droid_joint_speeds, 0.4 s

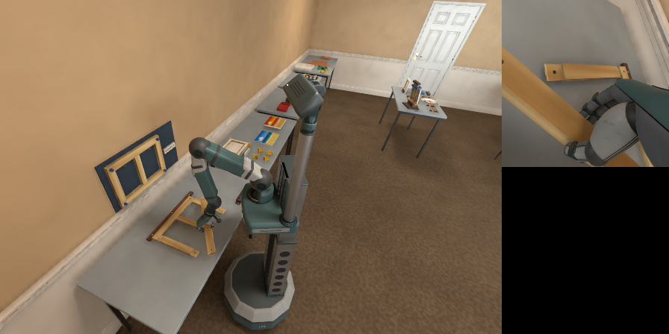R joints 5 53 141 -37 -18, 359 -23 110, -24 -16 -96, 95 16 -26, 36, tips 16 20 124, 22 71 126, 4 71 126. Torso joints 786. Base. Camera 206 870 1268, -8 -79 -61, -100 7 4

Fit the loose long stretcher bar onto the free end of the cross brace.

[0.10, 0.25, 0.11, -0.77, 1.03, 0.78, 0.000, 0.000, 0.000, 0.000, 0.000, 0.000, 0.000, 0.000, 0.000, 0.000, 0.000, 0.000, 0.000]
